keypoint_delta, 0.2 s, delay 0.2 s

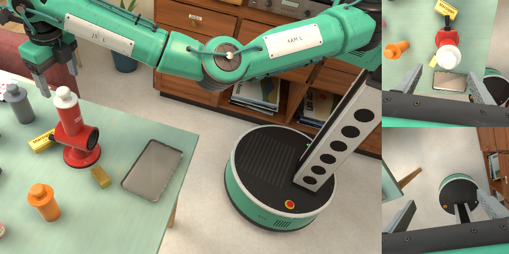R 126 397 1013, 0 100 0, 46 0 89, 110. L -257 513 532, -1 100 0, 46 0 89, 80. Camera 832, 8 77 63, 99 -11 0

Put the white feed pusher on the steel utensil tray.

R500500500500500500500500500 L499512504
